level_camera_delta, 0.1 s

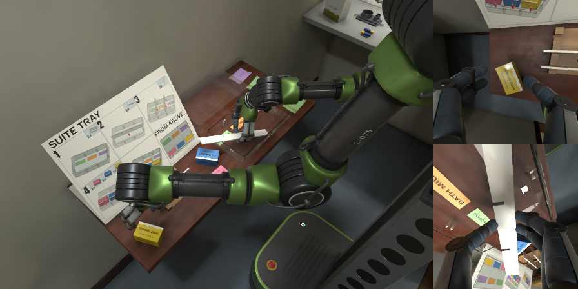R 92 837 699, -20 96 -19, 38 -10 -92, 25, tips 0 -20 145, 12 21 146, -12 22 146. L -185 791 375, -33 94 -4, 68 27 68, 57, tips 0 38 146, 12 -37 147, -12 -37 147. Base. Camera 895, 2 79 62, 100 -2 0

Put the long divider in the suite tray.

R499467503500500500485t500514495i500486495m500488496 L527501528491543509480t500488500i500512500m500512500 B500500500
